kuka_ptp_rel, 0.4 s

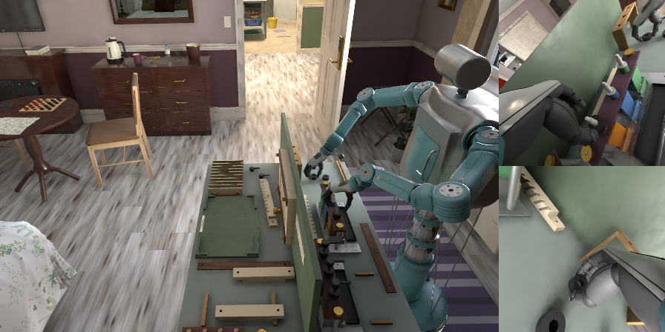R joints 62 53 -100 87 32 -26 57, 493 -295 18, 0 0 -100, 97 26 0, 29, tips 15 24 124, 21 69 125, 4 68 125. L joints 78 49 -93 111 50 -51 45, 482 149 180, 0 -1 -100, -87 49 0, 50, tips 15 -14 124, 21 -79 126, 4 -79 125. Torso joints 420. Base. Camera 819 1215 1050, 1 -84 -54, -100 0 -2

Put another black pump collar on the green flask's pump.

R: PTP_REL {A1 8.39, A2 1.03, A3 1.97, A4 15.81, A5 4.01, A6 -16.14, A7 1.93}
R: GRIP(14.6)
R: SET_index({index_x -0.7, index_y -1.1, index_z -0.5})
L: PTP_REL {A1 0.05, A2 -0.07, A3 0.02, A4 -0.01, A5 0.05, A6 -0.07, A7 0.01}
L: GRIP(50.3)
